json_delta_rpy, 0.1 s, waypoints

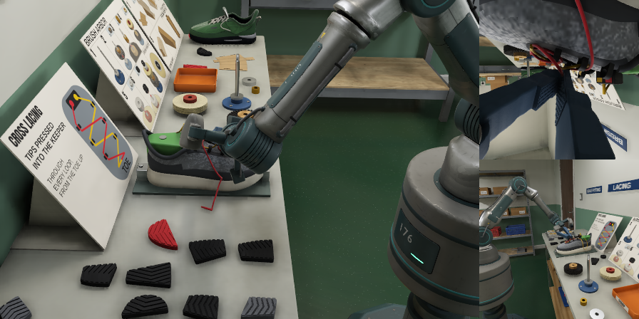R 571 -224 975, -4 -91 -42, 94 -17 29, 0. Base. Camera 849 650 1502, -29 -79 -54, -94 34 2

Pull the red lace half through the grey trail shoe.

{"arm": {"position": {"x": -12.1, "y": 25.6, "z": 0.0}, "rotation": {"roll": 7.6, "pitch": 10.5, "yaw": -2.1}}, "base": {"forward": -0.1, "left": 0.0, "turn_left": 0.0}}
